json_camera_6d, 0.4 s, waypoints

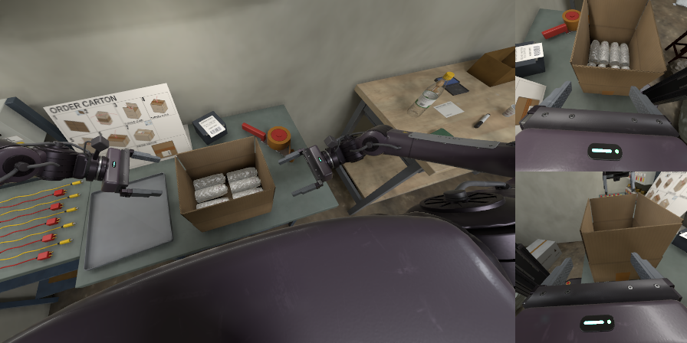R 100 16 596, -90 40 16, -29 -83 48, 110. L -303 12 554, 70 15 70, 29 83 -47, 110. Base. Head -17 60. Camera 715, 0 -50 -87
{"right": {"position": [0.100, 0.016, 0.596], "rotation": [-0.329, -0.384, -0.863, -0.286, -0.830, 0.479], "gripper": 0.110}, "left": {"position": [-0.303, 0.012, 0.554], "rotation": [0.656, -0.534, -0.533, 0.292, 0.831, -0.473], "gripper": 0.110}, "base": [0.000, 0.000, 0.000], "head": [-0.302, 1.049]}

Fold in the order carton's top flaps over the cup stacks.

{"right": {"position": [0.099, 0.016, 0.597], "rotation": [-0.329, -0.384, -0.863, -0.287, -0.830, 0.479], "gripper": 0.110}, "left": {"position": [-0.319, 0.009, 0.601], "rotation": [0.332, -0.553, -0.764, 0.285, 0.831, -0.478], "gripper": 0.110}, "base": [0.000, 0.000, 0.000], "head": [-0.303, 1.049]}
